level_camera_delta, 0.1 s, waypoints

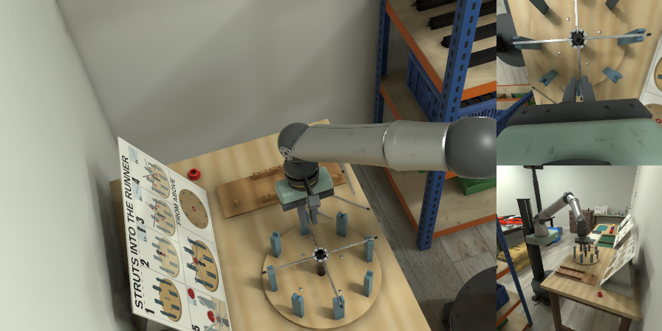R -3 1198 771, 5 99 -15, -95 0 -30, 11. Base. Camera 1313, -9 79 61, 99 11 0

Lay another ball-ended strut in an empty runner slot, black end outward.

R500489521501486500500 B500500500
